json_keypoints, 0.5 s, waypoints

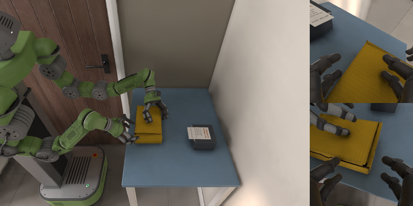R 529 -100 88, 65 26 -72, 32 -94 -6, 78, tips 19 -47 147, 18 47 147, -18 47 147, -18 -48 147. L 659 -17 97, 24 -78 -58, -87 -44 23, 78, tips 19 47 146, 18 -47 147, -18 -47 147, -18 48 147. Base. Camera 626 -654 852, 2 71 -70, 100 -1 2
{"right": {"points": [451.2, -131.5, 173.6, 512.8, -53.6, 90.4, 544.5, -146.2, 84.9], "thumb": [19.1, -47.2, 146.6], "index": [18.4, 46.8, 146.5], "middle": [-18.4, 46.8, 146.8], "ring": [-18.4, -47.5, 146.6]}, "left": {"points": [630.5, 75.7, 166.9, 616.7, -38.9, 108.1, 701.7, 4.1, 85.7], "thumb": [18.6, 47.3, 146.5], "index": [18.4, -46.6, 147.0], "middle": [-18.4, -47.3, 146.8], "ring": [-18.4, 48.3, 146.8]}, "base": [0.0, 0.0, 0.000]}

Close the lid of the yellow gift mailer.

{"right": {"points": [468.6, -188.6, 209.6, 527.1, -102.6, 132.2, 572.5, -189.4, 132.1], "thumb": [18.1, -47.2, 146.6], "index": [18.4, 46.8, 146.4], "middle": [-18.4, 46.5, 146.8], "ring": [-18.4, -46.8, 145.9]}, "left": {"points": [619.9, 71.4, 158.9, 613.1, -40.4, 93.5, 700.4, 3.6, 83.1], "thumb": [18.5, 46.7, 146.5], "index": [18.4, -46.9, 147.0], "middle": [-18.4, -47.0, 146.8], "ring": [-18.4, 45.3, 146.9]}, "base": [0.0, -0.1, 0.000]}
